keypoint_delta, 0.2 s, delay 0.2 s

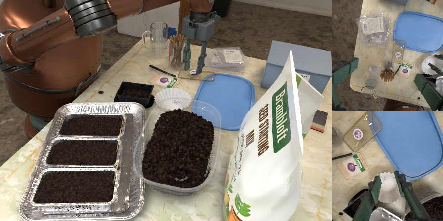R 115 524 854, -1 100 0, 81 1 -59, 38. L 185 348 1084, 0 100 0, -39 0 -92, 138. Camera 678, 2 66 75, 100 -3 0

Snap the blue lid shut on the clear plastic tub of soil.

R531581536496501488511500514 L500500500500500499500500499
